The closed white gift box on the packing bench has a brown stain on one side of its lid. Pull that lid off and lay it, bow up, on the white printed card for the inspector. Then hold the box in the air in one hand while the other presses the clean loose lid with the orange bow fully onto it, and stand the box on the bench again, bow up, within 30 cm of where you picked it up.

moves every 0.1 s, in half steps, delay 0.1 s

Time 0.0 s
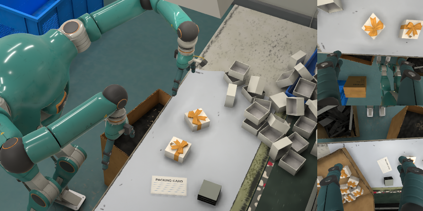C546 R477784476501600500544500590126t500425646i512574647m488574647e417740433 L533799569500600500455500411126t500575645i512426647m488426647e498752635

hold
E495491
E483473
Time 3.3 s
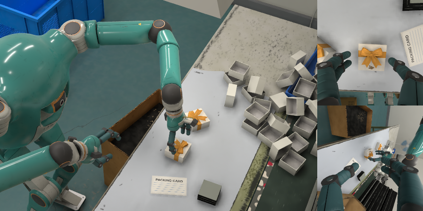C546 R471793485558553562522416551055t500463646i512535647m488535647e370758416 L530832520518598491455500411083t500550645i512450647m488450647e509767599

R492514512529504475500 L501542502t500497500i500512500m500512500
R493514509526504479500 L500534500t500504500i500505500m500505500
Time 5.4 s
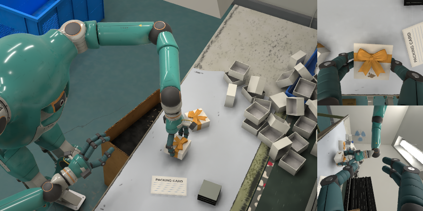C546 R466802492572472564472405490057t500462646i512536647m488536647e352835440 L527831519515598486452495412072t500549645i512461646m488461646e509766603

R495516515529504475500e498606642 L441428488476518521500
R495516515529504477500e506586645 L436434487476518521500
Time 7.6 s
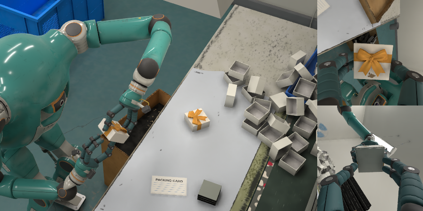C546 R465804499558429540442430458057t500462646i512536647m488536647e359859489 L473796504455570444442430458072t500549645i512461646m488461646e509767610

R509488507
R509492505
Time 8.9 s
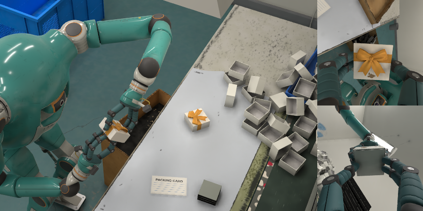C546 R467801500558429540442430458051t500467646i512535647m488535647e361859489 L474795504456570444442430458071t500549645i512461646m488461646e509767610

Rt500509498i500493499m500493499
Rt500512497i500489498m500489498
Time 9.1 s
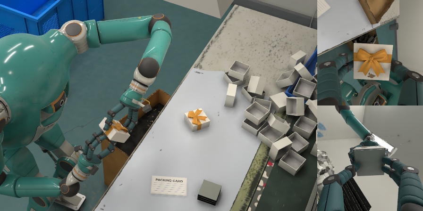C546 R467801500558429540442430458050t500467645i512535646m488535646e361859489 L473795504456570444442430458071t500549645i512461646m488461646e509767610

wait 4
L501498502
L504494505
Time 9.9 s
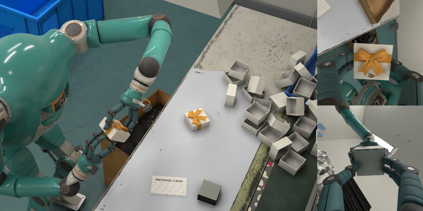C546 R468801500558429540442430458050t500468645i512534646m488534646e361859489 L474794505455570444442430458071t500549645i512461646m488461646e509767611

L518476512
L524470516
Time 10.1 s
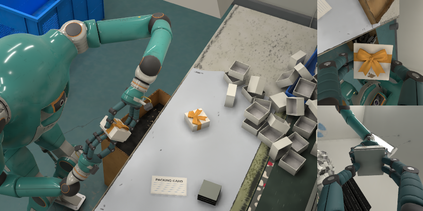C546 R468801500558429540442430458050t500468645i512534647m488534646e361859489 L475792506456570444442430458071t500549645i512461646m488461646e508766612

L527468517
L524472516
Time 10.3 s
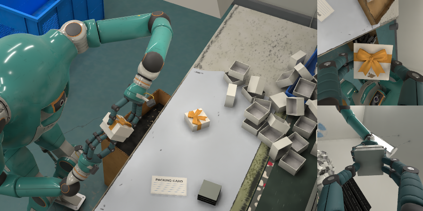C546 R468801500558429540442430458050t500468645i512534647m488534646e361859489 L478789508456570444442430458071t500549645i512461646m488461646e508765614

L515482511
hold
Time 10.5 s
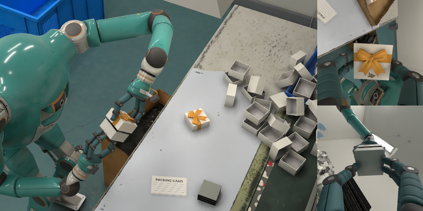C546 R468801500558429540442430458050t500468645i512534647m488534646e361859489 L481786509456570444442430458071t500549645i512461646m488461646e508764615

hold
hold
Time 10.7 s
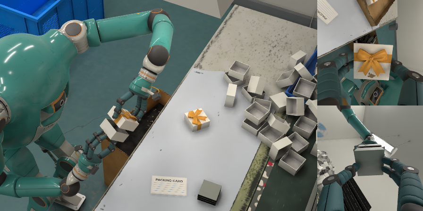C546 R468801500558429540442430458050t500468645i512534647m488534646e361859489 L481786509456570444442430458071t500549645i512461646m488461646e508764615

L523492503501502497500
L547488504501506493500
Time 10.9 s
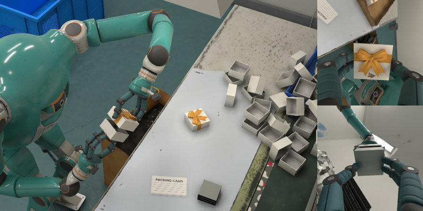C546 R467801500558429540442430458050t500468645i512534647m488534646e361859489 L483785510456570445441430459071t500549645i512461646m488461646e508764615

L562504492505512485500
L565526475508520477500
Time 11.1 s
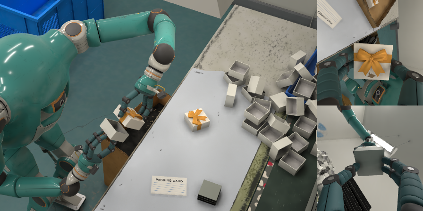C546 R467801500558429540442430458050t500468645i512534647m488534646e361859489 L489785509457573447436434460071t500549645i512461646m488461646e508764612

L563542465508522473500
L558552461507522471500e505502433
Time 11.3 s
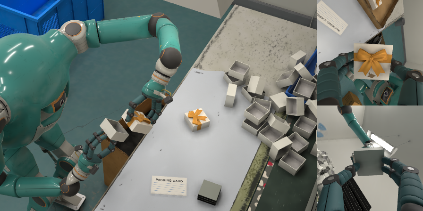C546 R468801500558429540442430458050t500468645i512534647m488534646e361859489 L496790506460579453427442464071t500549645i512461646m488461646e509765605

L553556461507522471500e501498435
L548560459509524470500
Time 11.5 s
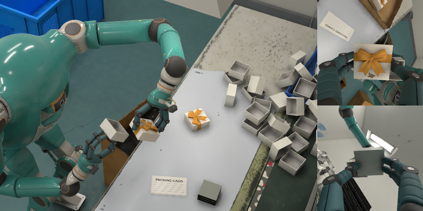C546 R468801500558429540442430458050t500468645i512534647m488534646e361859489 L502796502465584459419451469071t500549645i512461646m488461646e509765598

L544562460509524470500
L542564461507522471500
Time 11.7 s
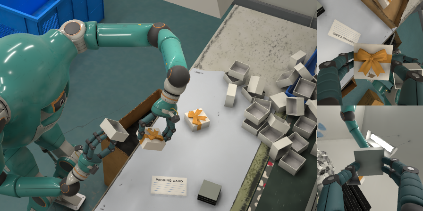C546 R468801500558429540442430458050t500468645i512534647m488534646e361859489 L507803497471589465411461476071t500549645i512461646m488461646e509766590

L540564462507522471500
L536568461507522471500
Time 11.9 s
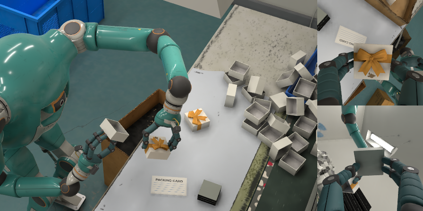C546 R468801500558429540442430458050t500468645i512534647m488534646e361859489 L511810493477592469406471482071t500549645i512461646m488461646e508767583

L534570462507522471500
L532572463507522471500
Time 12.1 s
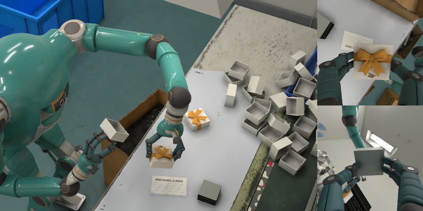C546 R468801500558429540442430458050t500468645i512534647m488534646e361859489 L515817489485595474402481490071t500549645i512461646m488461646e507769577

L529574466507524471500
L525574470508522473500
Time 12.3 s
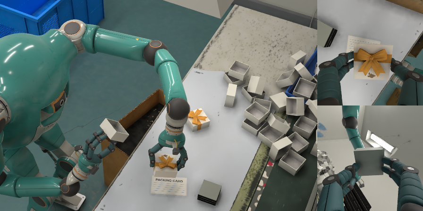C546 R468801500558429540442430458050t500468645i512534647m488534646e361859489 L519825486492597478400492498071t500549645i512461646m488461646e505771571

L518570480505514481500
L510562487501506491500
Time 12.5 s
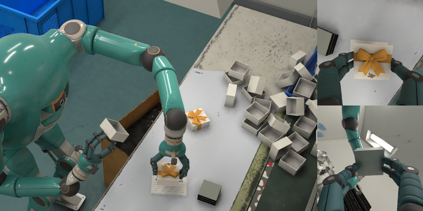C546 R468801500558429540442430458050t500468645i512534647m488534646e361859489 L521833483499598480400500504071t500549645i512461646m488461646e503774567

L504548494498502496500
L504532498
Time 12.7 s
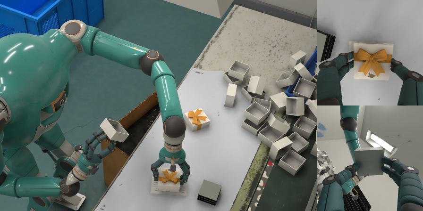C546 R468801500558429540442430458050t500468645i512534647m488534646e361859489 L522839482500598480400501505071t500549645i512461646m488461646e503777567

L500516500
hold
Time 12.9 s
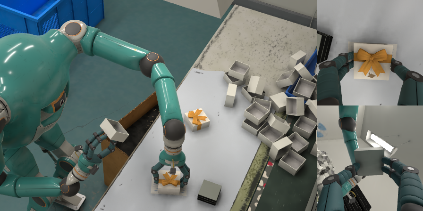C546 R467801500558429540442430458050t500468645i512534647m488534646e361859489 L522840482500598480400501505072t500549645i512461646m488461646e503778567

hold
L498504501t500490500i500508499m500508499
L496504500t500497500i500503500m500503500
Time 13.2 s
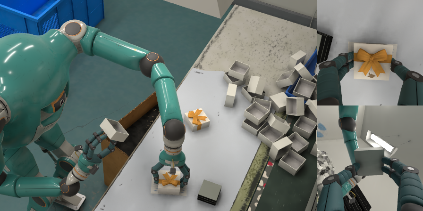C546 R467801500558429540442430458050t500468645i512534647m488534646e361859489 L522840482500598480400501505072t500549645i512461646m488461646e503778567

L496502500t500501500i500499500m500499500
L496498500t500502500i500498500m500498500
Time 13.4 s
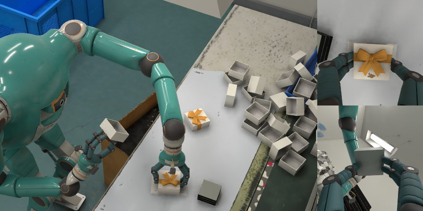C546 R467801500558429540442430458050t500468645i512534647m488534646e361859489 L521840482500598479400501505073t500550645i512460646m488460646e503778567

L498476501t500503500i500497500m500497500
L500450506t500504500i500496500m500496500
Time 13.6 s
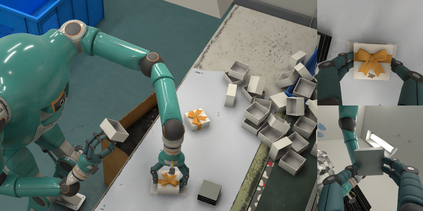C546 R468801500558429540442430458050t500468645i512534647m488534646e361859489 L521840482500598480400501505076t500551645i512459646m488459646e503777567

L510434528t500511500i500485500m500485500
L520438554t500514500i500481500m500481500
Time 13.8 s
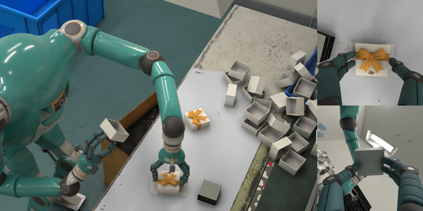C546 R468801500558429540442430458050t500468645i512534647m488534646e361859489 L521833483500598480400501505080t500554645i512456646m488456646e504774570

L530452578501492502500t500508500i500484500m500484500
L534470594501486502500
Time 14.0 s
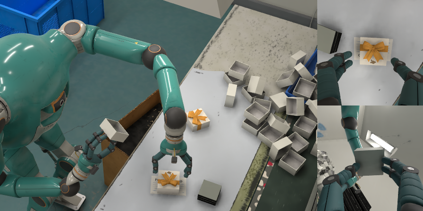C546 R468801500558429540442430458050t500468645i512534647m488534646e361859489 L524827490501598479400502504103t500563645i512443647m488443647e507771577

L538482601501482502500e517480599
L539484601500480500500
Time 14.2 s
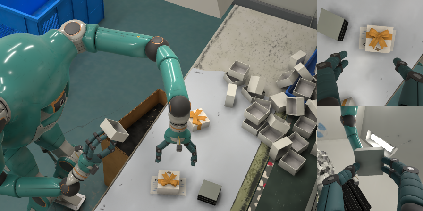C546 R468801500558429540442430458050t500468645i512534647m488534646e361859489 L528824501501598480400501498108t500563645i512439647m488439647e509769588

L539488601500478500500
L538492603501478502500
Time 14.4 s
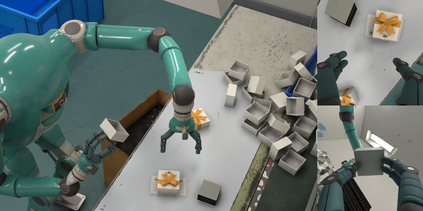C546 R468801500558429540442430458050t500468645i512534647m488534646e361859489 L532823511503598480400501490108t500563645i512438647m488438647e509767598

L538496603501480502500
L538498601501480502500
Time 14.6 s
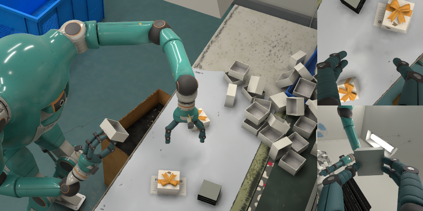C546 R468801500558429540442430458050t500468645i512534647m488534646e361859489 L537822523504598480402501482108t500563645i512438647m488438647e509767608

L538502601500478500500
L538504601500478500500
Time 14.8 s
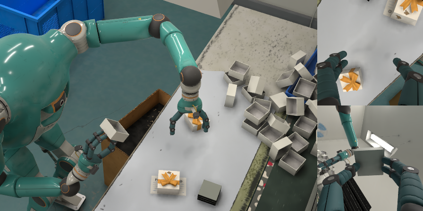C546 R468801500558429540442430458050t500468645i512534647m488534646e361859489 L541822533506598480403500475108t500563645i512438647m488438647e508766616

L539508599500480500500
L537512595501480502500e480492562
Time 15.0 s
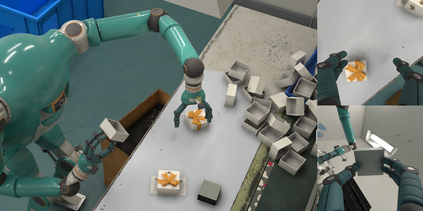C546 R468801500558429540442430458050t500468645i512534647m488534646e361859489 L545823544507598480406500467108t500563645i512438647m488438647e505766624

L529518575501486502500
L520520553500492500500
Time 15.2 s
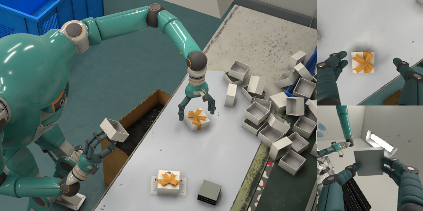C546 R468801500558429540442430458050t500468645i512534647m488534646e361859489 L549824554508598481408500461108t500563645i512438647m488438647e503765629

L509516527500496500500
L504506509
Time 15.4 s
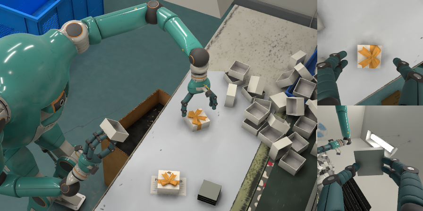C546 R468801500558429540442430458050t500468645i512534647m488534646e361859489 L550826559508598481409500459108t500563645i512438647m488438647e503766632

hold
hold
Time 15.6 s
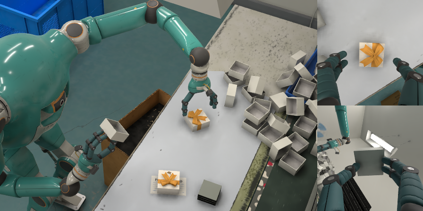C546 R468801500558429540442430458050t500468645i512534647m488534646e361859489 L551827559508598481409500458108t500563645i512438647m488438647e503766632

L501514497t500494501i500504500m500504500
L502526495t500486501i500512500m500512500
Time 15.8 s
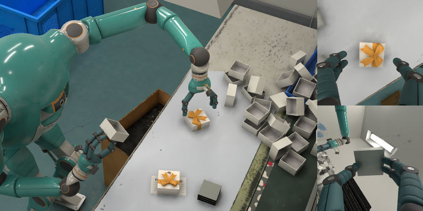C546 R468801500558429540442430458050t500468645i512534647m488534646e361859489 L551827559508598481409500458108t500563645i512438647m488438647e503766631

L503532497t500487500
L501530497i500512500m500512500
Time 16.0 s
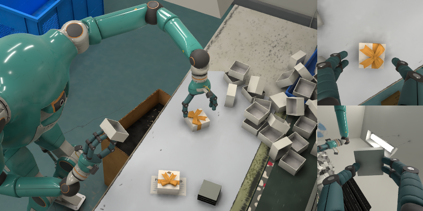C546 R468801500558429540442430458050t500468645i512534647m488534646e361859489 L551830558508598481409500458092t500555646i512445647m488445647e503768631

L499532498i500512500m500512500
L499532498t500497500i500512500m500512500
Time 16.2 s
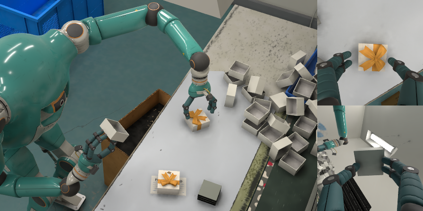C546 R468801500558429540442430458050t500468645i512534647m488534646e361859489 L551834558508598481409500458081t500550645i512452647m488452647e503769631

L502532499t500495500i500505500m500505500
L501530502t500505500i500505500m500505500
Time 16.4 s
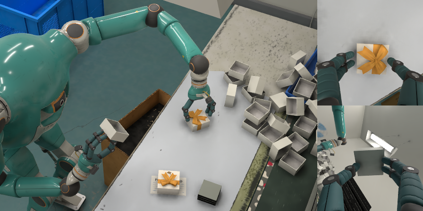C546 R468801500558429540442430458050t500468645i512534647m488534646e361859489 L551837558508598481409500458074t500549645i512458647m488458647e504771630

L499520503t500499501i500502500m500502500
Lt500494500i500505499m500505499
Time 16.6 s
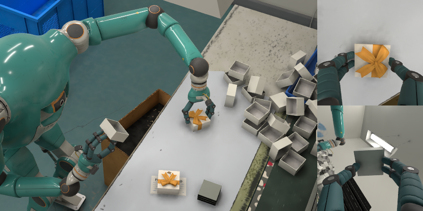C546 R467801500558429540442430458050t500468645i512534647m488534646e361859489 L551840558508598481409500458075t500551645i512459647m488459647e504772630

Lt500487500i500506499m500505499
Lm500506500
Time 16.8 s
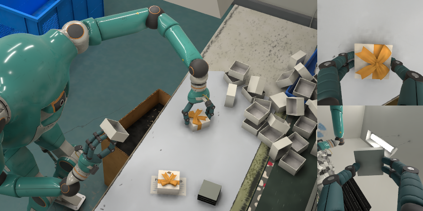C546 R468801500558429540442430458050t500468645i512534647m488534646e361859489 L551840558508598481409500458072t500549646i512460646m488460646e504772630

Lt500487499i500510499m500510499
Li500511499
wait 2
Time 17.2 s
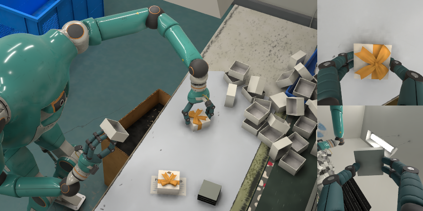C546 R468801500558429540442430458050t500468645i512534647m488534646e361859489 L551840558508598481409500458071t500548645i512460646m488460646e504772630

L496474495
L489448489499500503500
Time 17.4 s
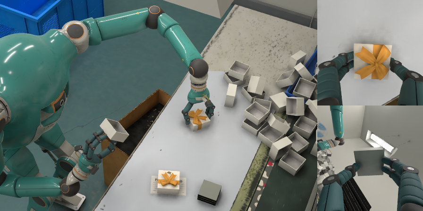C546 R468801500558429540442430458050t500468645i512534647m488534646e361859489 L551839558508598481409500458071t500548645i512460646m488460646e504771630

L470428475495498513500
L452424463490496524500
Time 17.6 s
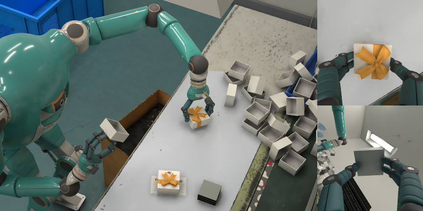C546 R467801500558429540442430458050t500468645i512534647m488534646e361859489 L548831556505598479409495458071t500548645i512460646m488460646e503769630

L440424455487494527500e502476490
L437426452485494528500e502478490
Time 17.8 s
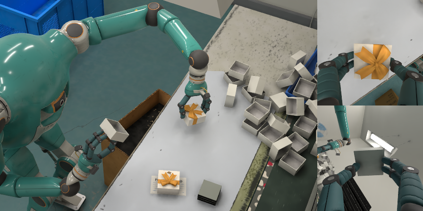C546 R468801500558429540442430458050t500468645i512534647m488534646e361859489 L541823551496597475411485456071t500548645i512460646m488460646e504766629

L434428449486496529500e505484485
Re498502496 L430434447486496529500e504488483
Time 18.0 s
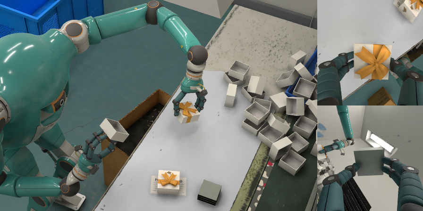C546 R467801500558429540442430458050t500468645i512534647m488534646e361859489 L534815546486594470414473456071t500548645i512460646m488460646e504764628

L430438447486496529500e503488486
L428438447486496529500
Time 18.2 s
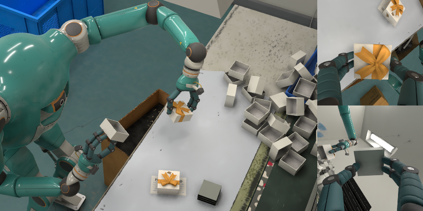C546 R468801500558429540442430458050t500468645i512534647m488534646e361859489 L526808540477591465418462456071t500548645i512460646m488460646e504763626

L428436447485494528500
L428442445487494527500
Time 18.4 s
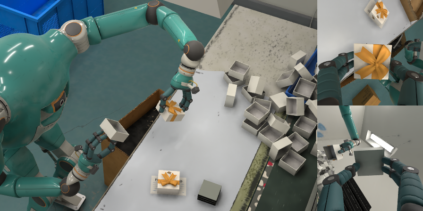C546 R468801500558429540442430458050t500468645i512534647m488534646e361859489 L518801534468586460424452457071t500548645i512460646m488460646e505762625

L425442444486496529500
L425444444486496529500
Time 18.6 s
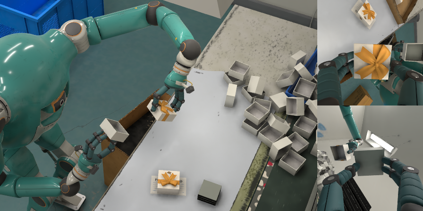C546 R468801500558429540442430458050t500468645i512534647m488534646e361859489 L510795528460580456430442458071t500548645i512460646m488460646e505762623

L425448444485496528500
L422454443487496527500e504496479
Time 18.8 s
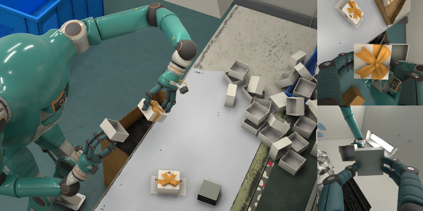C546 R468801500558429540442430458050t500468645i512534647m488534646e361859489 L502789522453574451437433460071t500548645i512460646m488460646e506762621

L422464443488496524500
L426474446491496519500
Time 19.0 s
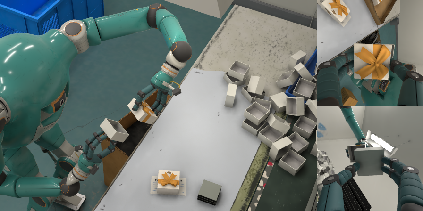C546 R468801500558429540442430458050t500468645i512534647m488534646e361859489 L493785516448567448444426462071t500548645i512460646m488460646e507762618

L444494458495498513500
L463512474
